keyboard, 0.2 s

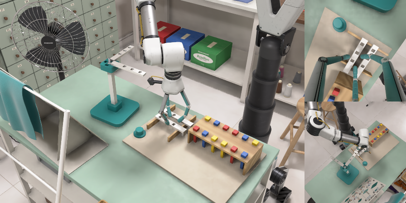R 58 848 987, 0 100 0, 67 -1 74, 40, tips 0 -27 200, 23 13 199, -23 13 200. Base. Camera 907, -2 61 79, 100 2 0

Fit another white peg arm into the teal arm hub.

> a1 f6 s1
